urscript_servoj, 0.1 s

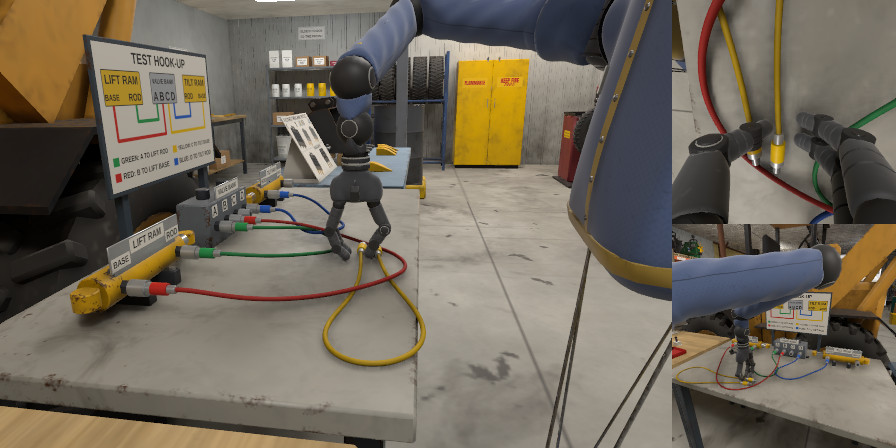R joints 107 40 -121 129 -66 -2 167, 570 -187 22, -1 0 -100, 99 15 -1, 28, tips 0 -26 177, 15 24 178, -15 25 178. Torso joints 680. Base. Camera 331 758 354, 28 -92 -27, -96 -28 -2
servoj([1.8654, 0.6909, -2.1203, 2.2503, -1.1565, -0.0334, 2.9074])
rq_move(208)
set_thumb([0.000, -0.026, 0.177])
set_index([0.015, 0.024, 0.178])
set_middle([-0.015, 0.025, 0.178])
set_torso([0.680])
set_base([0.000, 0.000, 0.0000])

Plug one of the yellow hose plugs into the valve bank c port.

servoj([1.8661, 0.7158, -2.1257, 2.2523, -1.1585, -0.0364, 2.8846])
rq_move(207)
set_index([0.015, 0.025, 0.178])
set_base([0.000, 0.000, 0.0001])
